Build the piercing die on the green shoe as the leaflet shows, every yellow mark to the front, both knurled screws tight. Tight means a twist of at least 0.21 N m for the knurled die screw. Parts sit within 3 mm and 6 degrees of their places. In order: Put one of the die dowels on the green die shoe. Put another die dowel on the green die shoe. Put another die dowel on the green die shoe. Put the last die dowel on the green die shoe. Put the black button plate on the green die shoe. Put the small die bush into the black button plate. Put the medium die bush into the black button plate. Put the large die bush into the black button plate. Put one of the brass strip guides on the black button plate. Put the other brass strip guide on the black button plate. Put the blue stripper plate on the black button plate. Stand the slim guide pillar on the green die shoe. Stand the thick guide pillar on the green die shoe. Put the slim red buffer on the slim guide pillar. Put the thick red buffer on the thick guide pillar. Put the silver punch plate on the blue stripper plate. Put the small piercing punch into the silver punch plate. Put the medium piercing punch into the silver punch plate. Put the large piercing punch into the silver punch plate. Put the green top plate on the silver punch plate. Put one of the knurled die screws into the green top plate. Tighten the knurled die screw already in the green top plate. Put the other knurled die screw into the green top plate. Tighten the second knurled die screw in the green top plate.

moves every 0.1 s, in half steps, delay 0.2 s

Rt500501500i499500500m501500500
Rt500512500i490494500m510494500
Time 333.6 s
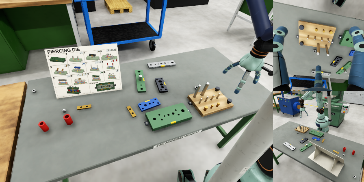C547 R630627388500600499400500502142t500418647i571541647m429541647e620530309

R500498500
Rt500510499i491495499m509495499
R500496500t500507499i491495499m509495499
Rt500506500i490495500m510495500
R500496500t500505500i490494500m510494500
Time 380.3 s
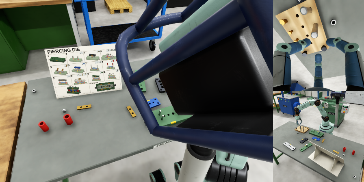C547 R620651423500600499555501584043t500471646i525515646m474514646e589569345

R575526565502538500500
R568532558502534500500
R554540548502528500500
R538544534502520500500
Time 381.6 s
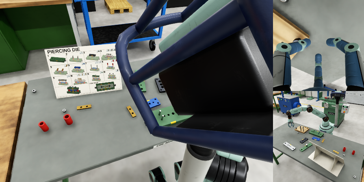C547 R646667445500600500587500550043t500471646i525515646m474514646e608594368

B503510500
B504513500
B505517500
B506520500
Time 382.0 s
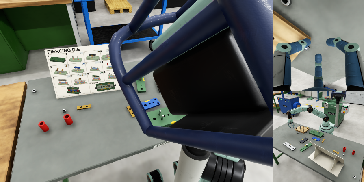C547 R643667445500600500587500550043t500471646i525515646m474514646e605594368

B508522500
B508525500
B509528500
B510530500
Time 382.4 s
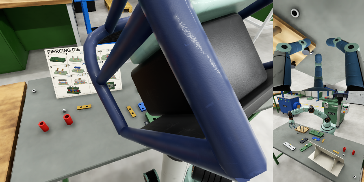C547 R633666445500600500587500550043t500471646i525515646m474514646e596594368

B510532500
B510533500
B511535500
B512536500
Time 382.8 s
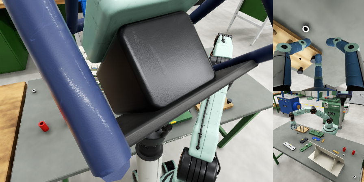C547 R619667445500600500587500550043t500471646i525515646m474514646e583594367

B513538500
B513539500
B512538500
B512538500
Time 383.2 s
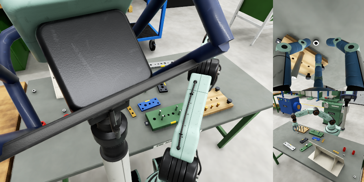C547 R602667444500600500587500550043t500471646i525515646m474514646e566594367

B512539500
B512539500
B512538500
B512536500
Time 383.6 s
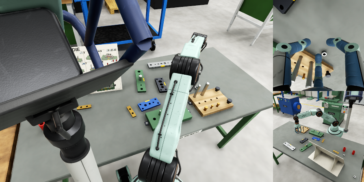C547 R587667444500600500587500550043t500471646i525515646m474514646e548594366

R502502500 B511534500
B511533500
B510532500
B509530500
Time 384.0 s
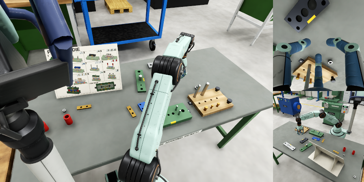C547 R568667443500600500587500550043t500471646i525515646m474514646e531594366

B509527500
B508524500
B507522500
B506519500
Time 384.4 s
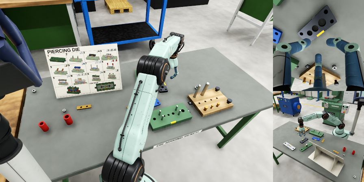C547 R554667443500600500587500550043t500471646i525515646m474514646e517594365

B505516500
B504513500
B503509500
B502506500
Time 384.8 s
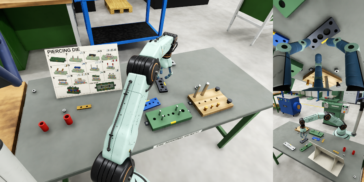C547 R547667443500600500587500550043t500471646i525515646m474514646e508594365

hold
hold
hold
hold
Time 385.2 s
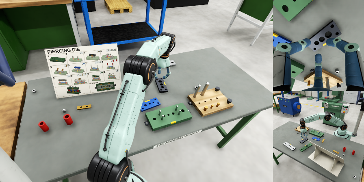C547 R544667442500600500587500550043t500471646i525515646m474514646e505594365

hold
R500496500500504500500
R502496500500512500500
R504510501500522500500
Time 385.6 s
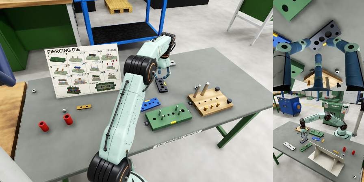C547 R544667442500600500587500550043t500471646i525515646m474514646e505594365

R506526501500530500500
R506538501500536500500
R506540501500538500500
R504540501500526500500
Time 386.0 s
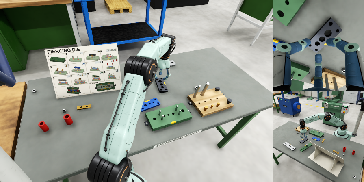C547 R545670443500600500594500533043t500471646i525515646m474514646e506594366

R502536500500512500500
R502522500
hold
hold
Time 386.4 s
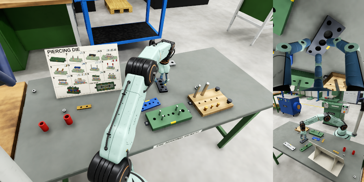C547 R546678443500600500599500517043t500471646i525515646m474514646e507597367

hold
R498520500
R498540502500502500500
R500544502
R500538500
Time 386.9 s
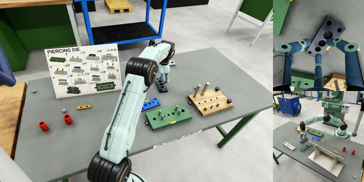C547 R546680443500600500599500517043t500471646i525515646m474514646e507598367

R500522500
hold
Rm499501501
Rt500504500i496498500m499502501
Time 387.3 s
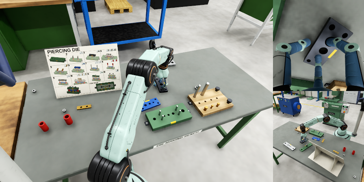C547 R545687443500600500599500516042t500471646i525515646m475514646e507600369

hold
Rt500504500
Rt500504500i496498500
Rt500504500i501500500
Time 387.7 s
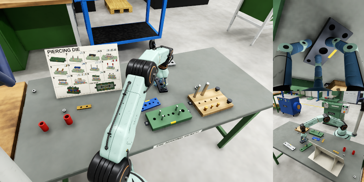C547 R545687443500600500599500516038t500474646i523513646m475514646e507600369

Rt500504500i501500500
Rt500504501
Rt500504501
Rt500504498i494497498m505498499
